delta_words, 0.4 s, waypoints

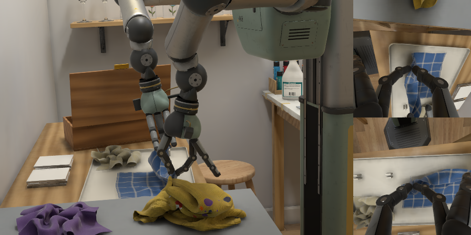R -54 400 1525, 19 98 0, 8 -1 -100, 0, tips 0 -8 144, 23 101 131, 0 9 146, -23 101 131. L -24 427 1339, -22 98 -2, -97 -22 -7, 0, tips 0 9 144, 23 -103 129, 0 -9 146, -23 -101 131. Base. Camera 511, -1 22 98, 100 5 0

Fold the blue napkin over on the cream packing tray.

R right 42 down 12 away 2 cw 1 tipleft 7t500502499i500500500m500496499r500503497 L right 24 down 10 away 2 cw 1 tipleft 4t500498499i500500500m500504498r500498498 B500500500
